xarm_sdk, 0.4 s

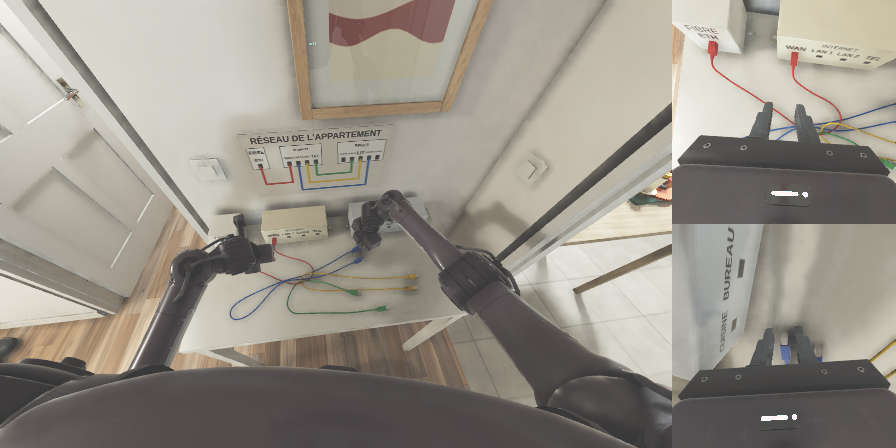R 595 -51 16, 11 7 -99, -80 -58 -12, 27. L 448 263 145, 48 12 -87, 24 -97 0, 30. Base. Head 5 52. Camera 130 8 738, 61 5 -79, 9 -100 0
right.set_servo_cartesian([595.0, -50.9, 16.4, -172.9, -0.4, -54.1])
right.set_gripper_position(207)
left.set_servo_cartesian([448.1, 262.8, 144.9, -179.7, -30.0, 13.9])
left.set_gripper_position(230)
base.move(0.0, 0.0, 0.0)
head.move(5.0, 52.0)

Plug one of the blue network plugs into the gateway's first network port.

right.set_servo_cartesian([594.8, -50.8, 16.5, -172.8, -0.4, -54.1])
right.set_gripper_position(23)
left.set_servo_cartesian([448.1, 263.0, 144.9, -179.7, -30.0, 13.9])
head.move(4.9, 52.0)
